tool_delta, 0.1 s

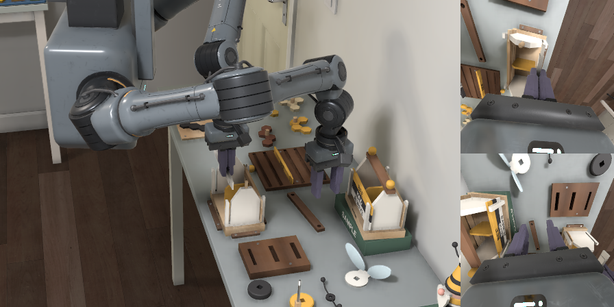R 235 993 1428, 0 100 0, -92 0 -40, 38. L 10 1010 1528, 0 100 1, -96 1 -27, 6. Base. Camera 1165, 1 53 85, 100 -2 0

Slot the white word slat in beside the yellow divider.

R500500500 L501502522500500502494
